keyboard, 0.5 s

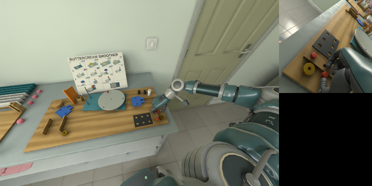R 120 531 337, 1 100 0, -96 1 -27, 13, tips 17 27 107, 17 67 108, 6 43 74, -10 40 66, -22 39 60. Base. Head -29 46. Camera 550, 0 72 69, 100 0 0

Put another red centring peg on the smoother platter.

> f3 s1 x1 thumb 0 1 0 index 0 -2 0
